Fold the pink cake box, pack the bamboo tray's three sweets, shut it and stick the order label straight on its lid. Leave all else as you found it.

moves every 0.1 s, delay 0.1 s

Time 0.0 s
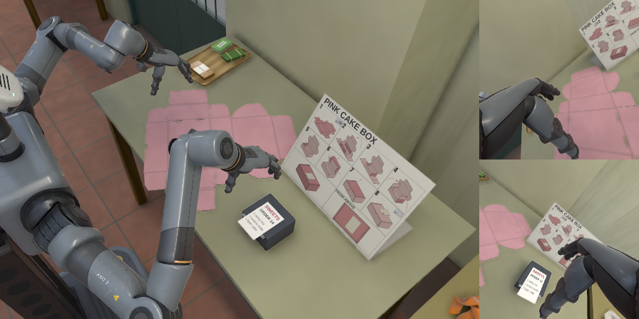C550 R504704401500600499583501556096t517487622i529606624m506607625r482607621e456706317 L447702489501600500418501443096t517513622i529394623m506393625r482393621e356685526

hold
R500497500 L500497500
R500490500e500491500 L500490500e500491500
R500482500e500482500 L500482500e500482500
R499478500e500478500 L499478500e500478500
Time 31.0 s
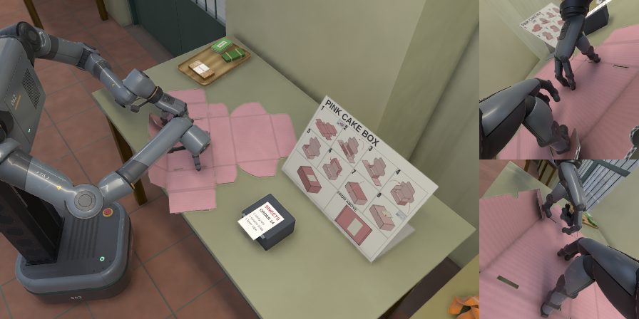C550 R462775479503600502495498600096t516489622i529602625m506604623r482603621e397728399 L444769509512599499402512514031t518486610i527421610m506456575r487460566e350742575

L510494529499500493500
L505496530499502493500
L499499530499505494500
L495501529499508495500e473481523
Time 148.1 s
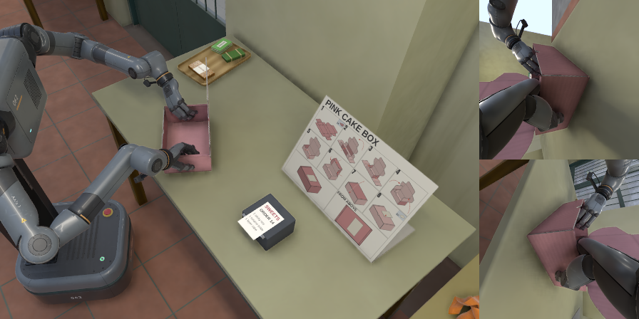C550 R457770461561579503494501600004t515547620i525567623m506569623r485569621e370736372 L452768526567574506493499600004t514456622i525436623m506435622r486436620e340736584

R517496488t506525486 L515495482
R519500486 L517500480500500500500
R515504490500499500500 L512504484
R508506496 L506507490
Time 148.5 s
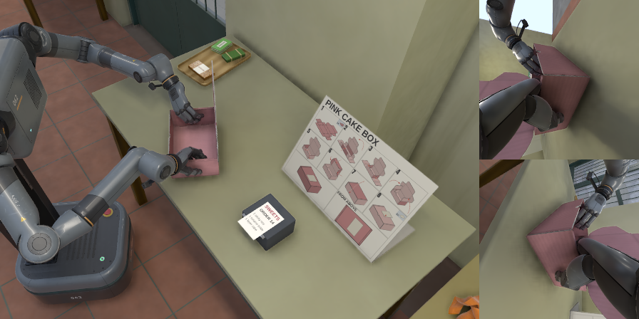C550 R464769455561579503493501600004t515547620i525567623m506569623r485569620e373733370 L458767520567574506492499600004t514456622i525436623m506435622r486435620e347738580

R502504500t505525486 L502504495499500499500
hold
Rm500495498
hold
Rt505519490i499490497m500496499r500497499 Lt503479490i499510497m500504498r500502500
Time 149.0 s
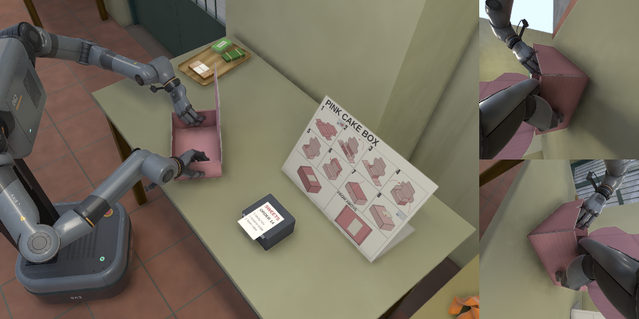C550 R466770454561579504493501600004t514548620i525567623m506569623r485569621e374732370 L459768519567574507491499600004t514456622i525436623m506435622r486435620e349739579

Rt501507497i500497499m500499500r500499500 L500503497t501493497i500504499m500501499r500501500
Rt500499500i500501500m500501500r500501500 Lt500501500i500499500m500499500r500499500
Rt500499500i500501500m500501500r500501500 Lt500501500i500499500m500499500
Rt500499500i500502500m500502500r500502500 Lt500501500i500498500m500498500r500498500
Rt500499500i500503500m500503500r500503500 Lt500501499i500497500m500497500r500497500
Rt501492500i501506500m500506500r499506500 Lt501507500i501494501m500494501r499494500
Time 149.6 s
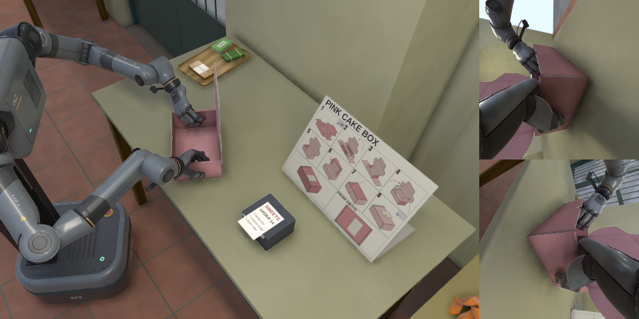C550 R466770454561579504493501600009t513544621i526569624m506570623r485570621e374732371 L459768518567574506491499600009t514460622i525434623m506434622r486434620e349739578

Rt502475502i501512501m500512501r499511500 Lt502522500i501487501m500488501r499488500
Rt503471502i501511501m500511501 Lt503529501i502482501m500483502r499484501
Rt502481502m500506501r500505500 Lt502526501i502480501m500481501r498482501
Ri500501500m500501500r500499500 Lt501518501i502483501m500483501r499485500
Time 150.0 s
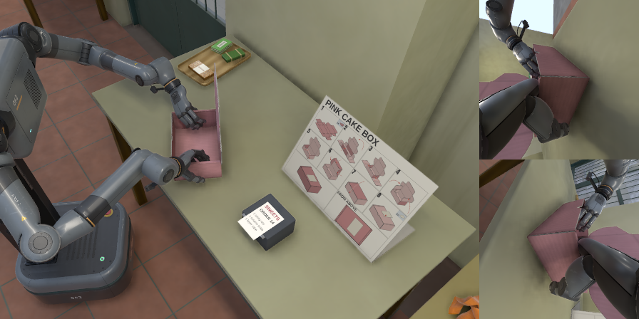C550 R466770454561579504493501600046t516520623i527581625m506582624r484581621e374733371 L459768518567574506492500600049t516483623i527418625m506418624r484419621e349739578

Ri500498500m500498500r500497500 Li501491500m500491500r499492500
Ri500496500m500496500 Li500498499m500498500r500498500
Rm500496500 Li500503500m500502500r500502500
R499497500t501500500 L499497500i500504500m500503500r500502500
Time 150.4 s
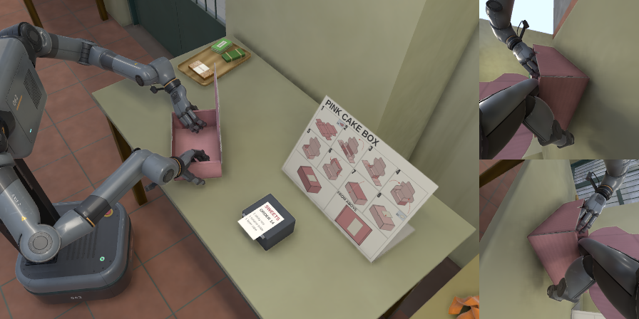C550 R466770454561579504493501600048t516516624i527580625m506581624r485579621e374732371 L459768518567574506492500600074t516496624i528406625m506406625r483408621e349739578

R492479499i500499500 L492481499m500503500
R484460498 L485463498
R480453496502500502500 L482455499500499500500i500501500
R479456491504501504500 L483458501500497501500
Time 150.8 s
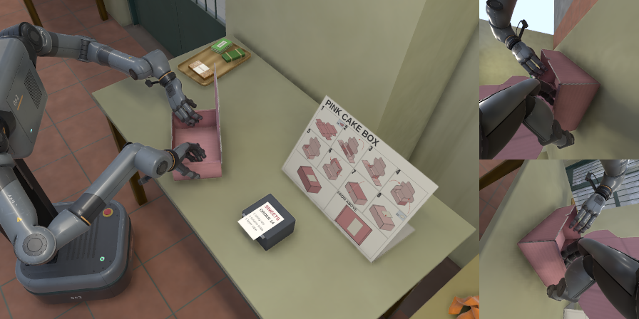C550 R461759454561579504493500600046t517516624i526578625m506578624r485579621e373729368 L455758517567574506492500600070t517497624i528410625m506410625r484410621e348737581

R478468483507502508500 L488470505500491503500
R474482476511502513500 L492481510499485505500
R469493473513502514500 L493488513498483506500
R465500473513502514500 L492491515498483506500
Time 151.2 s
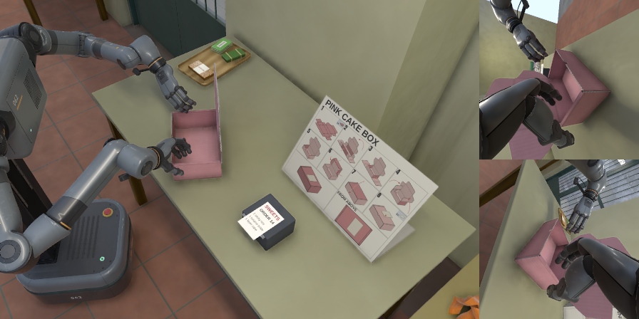C550 R452747447552585511496490599046t517516624i526578625m506578624r485579621e366722359 L450747520562577514479500598070t517497624i528410625m506410625r484410621e347734584

R462504473514501514500 L491495516498483505500
R462506473514500514500e454504490 L491498517498483505500
R462507473514500513500 L491500517498483505500
R462508472515499513500 L491501517498483505500
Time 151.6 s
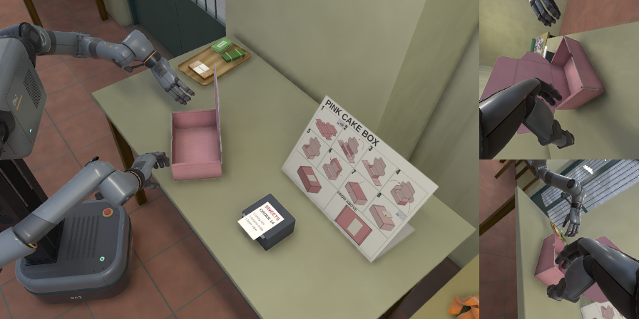C550 R435748436534590528502469595046t517516624i526578625m506578624r485579621e347720351 L446744527551582526454501589070t517497624i527410625m506410625r484410621e344735584

R461508472515498513500 L491501517497483505500
R460508472515498513500 L492501517496483505500e494507497
R460509472515497512500 L491502518496483505500
R463509473515497511500 L491502518496483504500
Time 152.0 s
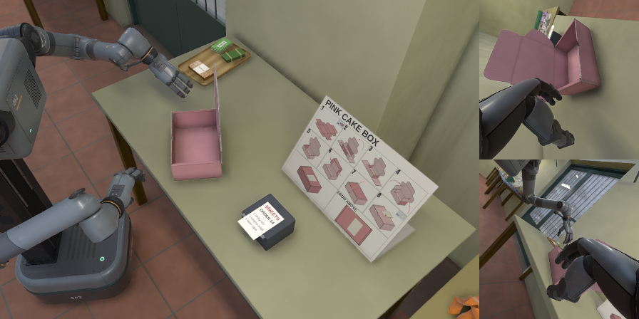C550 R415751424515585551508447585046t517516624i526578625m506578624r485579621e327726353 L441745536535588533430501572070t517497624i527410625m506410625r484410621e341737583

R477505483510498507500 L492502518496483504500
R492502494 L492501518496483504500
L492502519496483503500
L491502519495483503500
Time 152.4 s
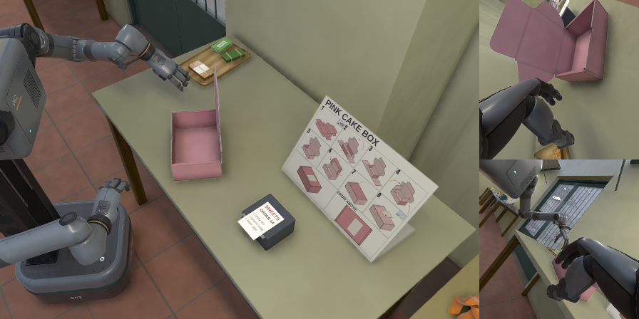C550 R406753418508579561510439578046t517516624i526578625m506578624r485579621e317729357 L437745543522591534416500554070t517497624i527410625m506410625r484410621e338739583

L491501518495483503500
L491501518495483502500
L491501518495483502500
L491501518494483502500
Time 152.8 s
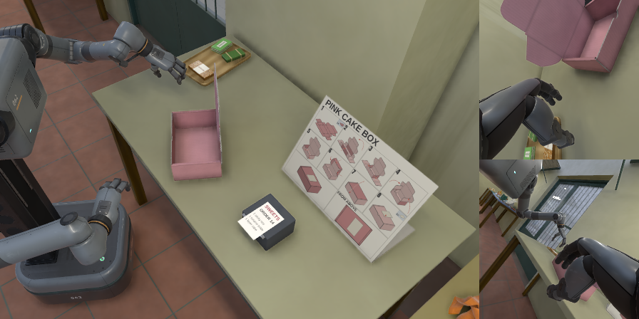C550 R406753418507579561510439578046t517516624i526578625m506578624r485579621e317729357 L432746553509595530404501527070t517497624i527410625m506410625r484410621e334741582

L491501519494483501500
L491502519495483501500
L491501519495483500500
L491501519495483500500
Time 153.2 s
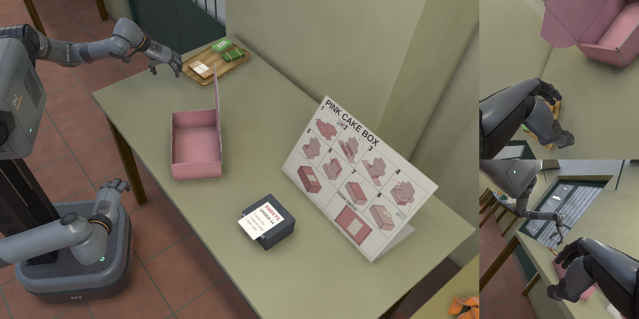C550 R406753418507579561510439578046t517516624i526578625m506578624r485579621e317729357 L428747560501597523400500504070t517497624i527410625m506410625r484410621e331743580

L491501518494484500500
L491501519494483499500
L490501519495483498500
L490501519495483499500
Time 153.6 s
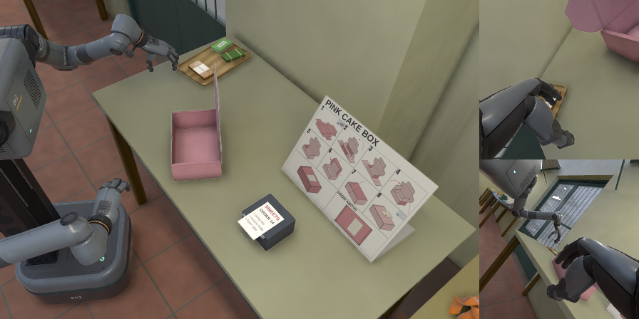C550 R406753418507579561510439578046t517516624i526578625m506578624r485579621e317729357 L424747568497599514402501478070t517497624i527410625m506410625r484410621e327746578

L491501518495483498500
L491501519495483498500
L490501519495483498500
L491501517496485497500
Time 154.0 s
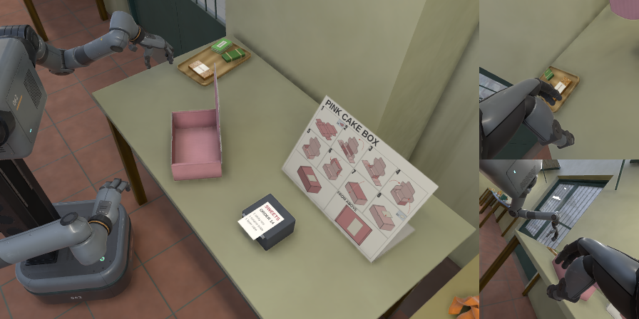C550 R406753418507579561510439578046t517516624i526578625m506578624r485579621e317729357 L419748577498600504413500450070t517497624i527410625m506410625r484410621e324748575

L494501511498491498500
hold
hold
L501500499500500500500
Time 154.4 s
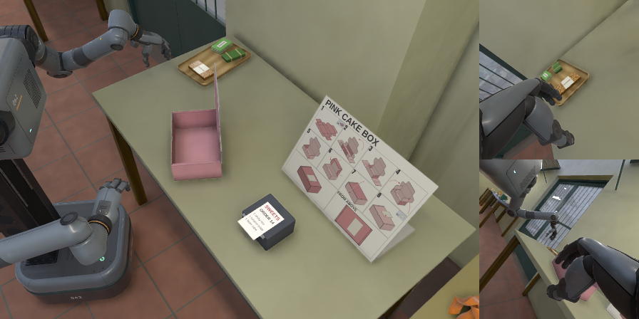C550 R406753418507579561510439578046t517516624i526578625m506578624r485579621e317729357 L417748580501600501419501441070t517497624i527410625m506410625r484410621e322750573

hold
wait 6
L500499501
hold
hold
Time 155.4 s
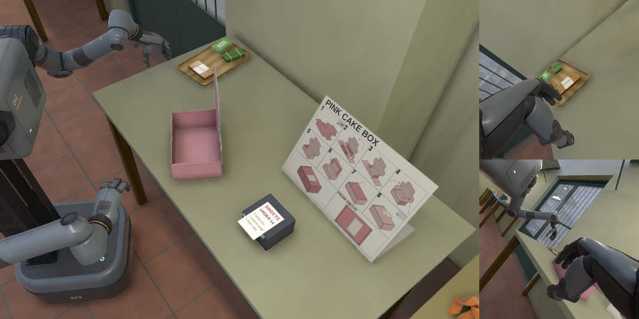C550 R406753418507579561510439578046t517516624i526578625m506578624r485579621e317729357 L417748580501600501419501441070t517497624i527410625m506410625r484410621e322750573

hold
B503500501
B514500503
B528500507
L504502501500500501500 B541500512
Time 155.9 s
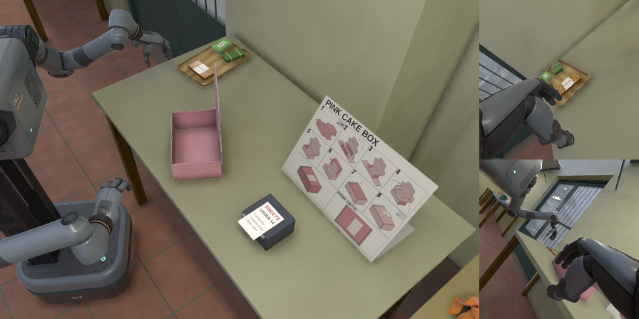C550 R408752418508579561510439578046t517516624i526578625m506578624r485579621e320729357 L418748581501600501420501441070t517497624i527410625m506410625r484410621e324750574

L505503501 B550501516
B557501517
B559501516
B557501514
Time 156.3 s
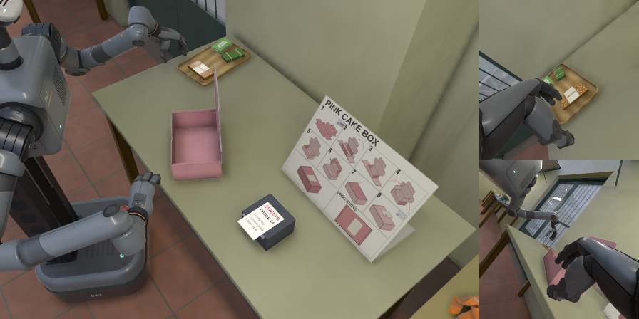C550 R432753425505579561507439579046t517516624i526578625m506578624r485579621e345730360 L435748588500600501422501437070t517497624i527410625m506410625r484410621e341750577

B551501514
B541501511
B529500507
B515500502
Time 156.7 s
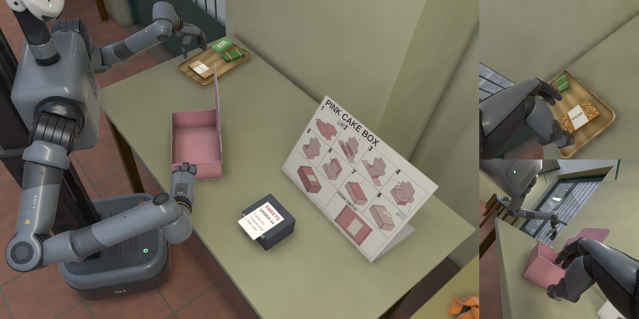C550 R457753434502579561504439579046t517516624i526578625m506578624r485579621e373729364 L453749596500600501425500434070t517497624i527410625m506410625r484410621e359750581

hold
hold
hold
hold
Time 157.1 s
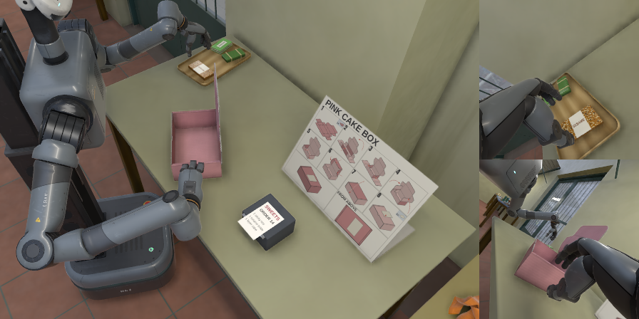C550 R460753434502579561503439579046t517516624i526578625m506578624r485579621e377729365 L456748597500600501425501434070t517497624i527410625m506410625r484410621e362750581

hold
hold
hold
R500514510t500503500i500497500m500497500r500497500 L502513499i500499500r500501500
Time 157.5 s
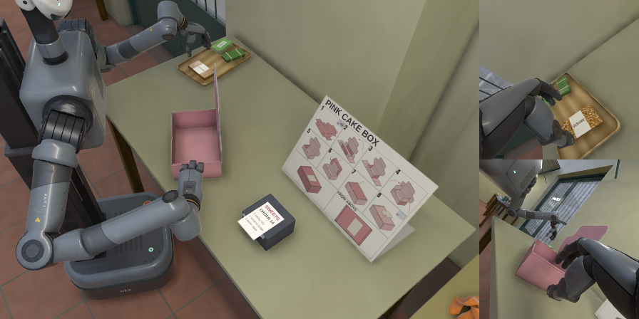C550 R460753435502579561503439579046t517516624i526578625m506578624r485579621e377729365 L456748597500600501425501434070t517497624i527410625m506410625r484410621e362750581

R502528520t500505500i500495500m500495500r500495500 L506528499t500496500i500502500m500501500
R502529522 L507533499500499500500t500499500i500501500
R501523520t500504500i500495500m500495500r500495500 L506530498t500495500i500503500m500502500
R499515516t500501500i500499500m500500501r500496500 L503518498t500501500i500500499m500501500
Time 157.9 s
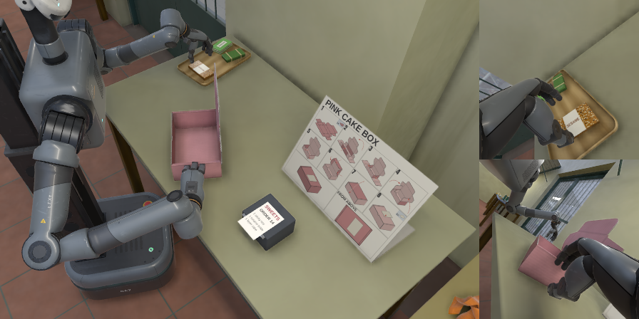C550 R460762441501579561503439579038t517520624i526574625m506574624r485574621e379733367 L458758597500600501426500433067t517495624i527411625m506410625r484411621e359751579

R499508511t500510498i500495499m500498499 Li500499500
R499503505t500502500i500498500m500498500 Li500499500
R499501502t500507499i500496500m500497500
Rt501514496i499491498m500494499
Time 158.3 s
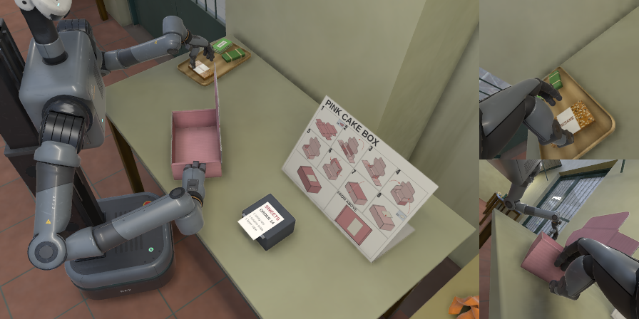C550 R460767446502579561503439579028t517526623i526570624m506571624r485571621e380735369 L459762597500600501426501433067t517495624i527411625m506411625r484411621e358752578

Rt500498500i500501500m500499500
hold
Rm500503501
hold
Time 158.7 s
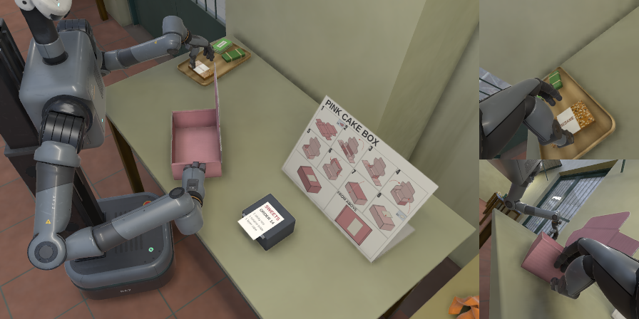C550 R460767446502579561503439579020t517530622i525567624m506568624r485571621e380735369 L459762597500600501426501433068t517495624i527411625m506411625r484411621e358752578

hold
L499509500500501500500
L498517500500502500500
L499518500
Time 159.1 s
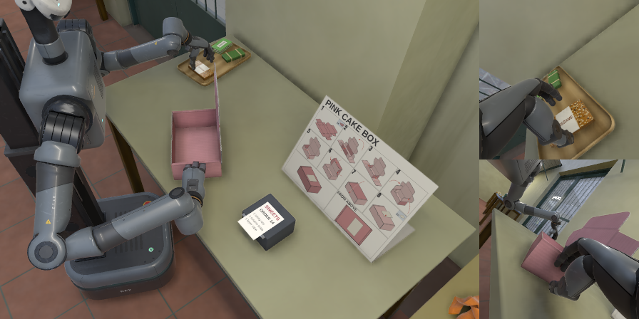C550 R460767446502579561503439579030t517524623i526570624m506570625r485571621e380735369 L458765596500600501425501434068t517495624i527411625m506411625r484411621e357752577

L500515500
L500514500
L500513500
L500508500
